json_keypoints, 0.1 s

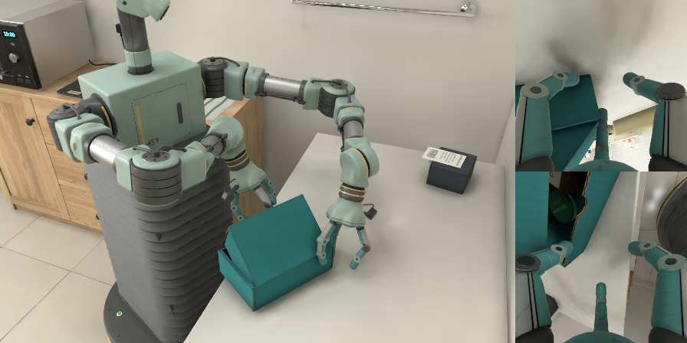R 389 94 75, 37 18 -91, -92 22 -33, 85, tips 0 -52 146, 43 25 147, -43 25 147. L 609 126 43, 16 -45 -88, 94 34 -1, 69, tips 0 43 146, 37 -21 146, -38 -19 146. Base. Camera 1089 -543 848, -62 55 -56, 68 74 -3
{"right": {"points": [344.9, 72.1, 184.5, 437.6, 82.6, 92.4, 340.7, 105.7, 57.8], "thumb": [0.0, -51.8, 146.3], "index": [43.4, 25.4, 146.8], "middle": [-43.4, 25.1, 146.6]}, "left": {"points": [590.5, 180.1, 148.1, 651.5, 141.0, 42.5, 567.4, 110.4, 43.2], "thumb": [0.0, 42.8, 146.4], "index": [37.3, -21.0, 146.4], "middle": [-37.9, -19.4, 146.4]}, "base": [0.0, 0.0, 0.000]}

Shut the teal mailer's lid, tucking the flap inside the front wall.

{"right": {"points": [352.3, 70.4, 186.1, 445.3, 81.1, 93.9, 346.9, 104.3, 59.3], "thumb": [0.0, -54.2, 146.3], "index": [43.7, 25.6, 146.4], "middle": [-44.1, 25.1, 146.6]}, "left": {"points": [588.9, 179.3, 147.0, 650.6, 140.1, 41.4, 564.5, 109.9, 41.8], "index": [36.9, -20.8, 146.8], "middle": [-35.4, -28.1, 146.4]}, "base": [0.1, 0.0, 0.000]}
